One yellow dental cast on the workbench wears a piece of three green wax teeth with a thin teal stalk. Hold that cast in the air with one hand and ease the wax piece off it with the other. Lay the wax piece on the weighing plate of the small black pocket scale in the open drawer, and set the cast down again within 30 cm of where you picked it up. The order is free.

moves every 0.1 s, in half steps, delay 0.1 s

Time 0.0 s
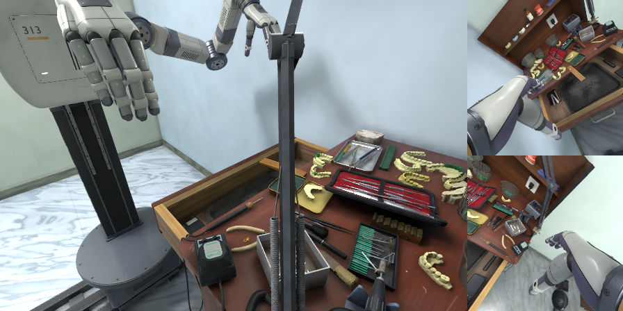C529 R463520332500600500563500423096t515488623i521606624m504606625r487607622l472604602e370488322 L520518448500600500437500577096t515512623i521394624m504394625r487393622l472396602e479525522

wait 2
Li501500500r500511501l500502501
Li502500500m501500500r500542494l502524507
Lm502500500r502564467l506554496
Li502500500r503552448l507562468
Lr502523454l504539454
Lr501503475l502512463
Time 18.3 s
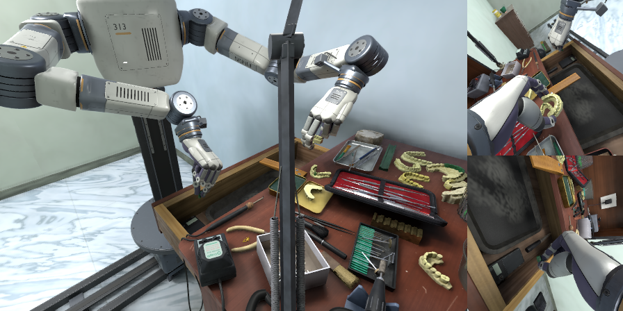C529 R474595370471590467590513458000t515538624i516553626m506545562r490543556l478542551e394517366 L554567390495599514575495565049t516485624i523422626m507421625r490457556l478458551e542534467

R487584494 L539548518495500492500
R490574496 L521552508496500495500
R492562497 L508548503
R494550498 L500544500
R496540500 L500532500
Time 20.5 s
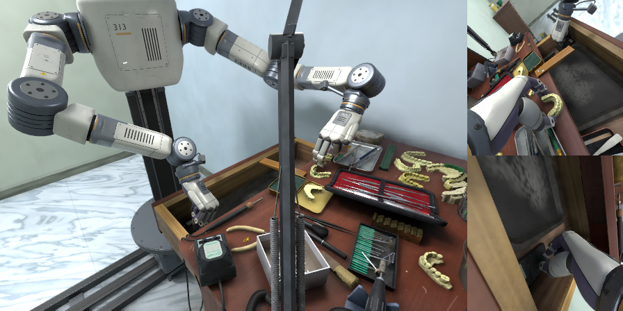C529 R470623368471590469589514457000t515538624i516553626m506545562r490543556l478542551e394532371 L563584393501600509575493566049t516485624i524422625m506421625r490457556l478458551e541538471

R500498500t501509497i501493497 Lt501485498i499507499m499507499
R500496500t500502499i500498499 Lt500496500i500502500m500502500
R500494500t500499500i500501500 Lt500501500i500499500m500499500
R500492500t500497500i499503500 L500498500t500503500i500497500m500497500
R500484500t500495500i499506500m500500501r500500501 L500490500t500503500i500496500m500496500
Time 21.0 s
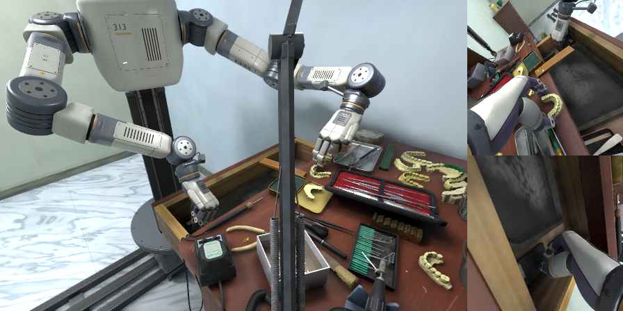C529 R470622368471590469589514457000t515536625i516554626m506545562r490543556l478542551e394532371 L563584393501600509575493566052t515487624i524421625m506420625r490457556l478458551e541538471

R500474500t501490499i499512499m500500502r500500503l501498503 L500480500
R501458503t500494500i499509500m500499507r500500504l501498505 L500464500t500502500i500498500m500499500r500502502l500501502
R501442503t500497500m500499504r500499504l500499504 L496450502r500501504l500501503
R500428507i500501500m500499507r501496505l500499502 L490438508r500502507l501502506
R501418510t500501500i500499500m500501504r500497504l500500502 L482432513l500501504
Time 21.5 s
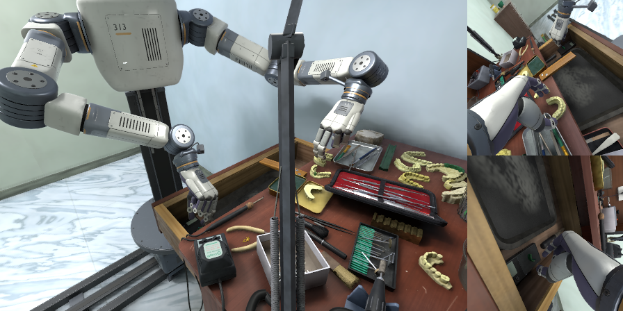C529 R470612369471590469589514457012t515528624i515565626m506544568r490542561l479540555e393527369 L563575394501600509575493566058t515490624i524417625m506417625r490458558l478459553e542536471

R501422513r500498503 L477436514r500500504
R502428511m500500502r500500502l500500502 L476442515r500500502l500500502
R502442508m500500502 L480454513r500500502
R501454506r500501501l500500502 L484464511r500500502
R500474504m500500502r500501501 L490480505r500500502l501500501
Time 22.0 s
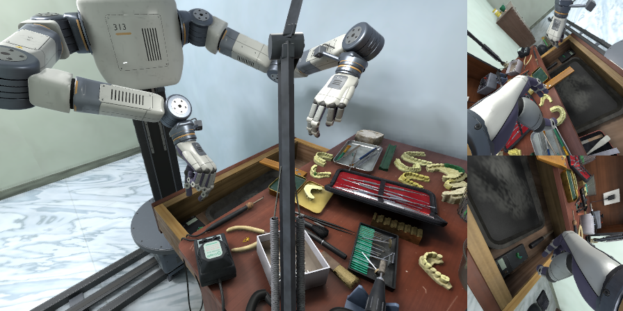C529 R471595371471590469589514457010t515529624i515564626m506544572r490539565l478539558e392516365 L558561397502600509575493566058t515490624i524417625m506417625r490459564l478460557e545534476

L496492502r500501501l501500501
Rm500499501l501500501 Lr500501501
Ll500501501
hold
hold
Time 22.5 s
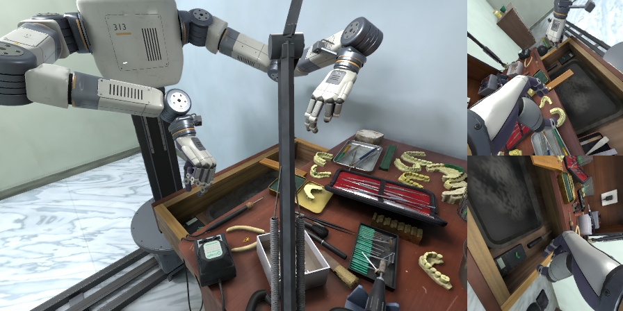C529 R470591372471590469589514457010t515529624i515564625m506543574r490540566l479539559e392514365 L556559398501600509575493566058t515490624i524417625m506417625r490460566l479461559e545533477

hold
hold
hold
hold
hold
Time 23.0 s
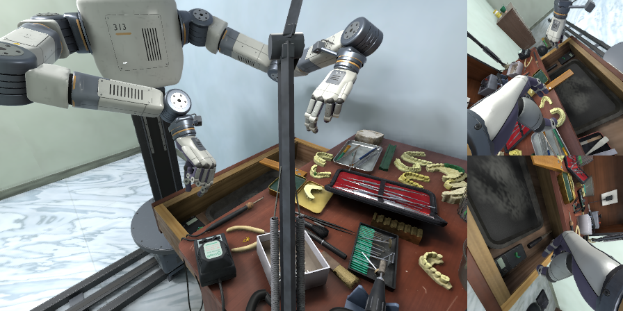C529 R470591372471590469589514457010t515529624i515564625m506543574r490540566l479539559e392514365 L556559398501600509575493566058t515490624i524417625m506417625r490460566l478461559e545533477

done
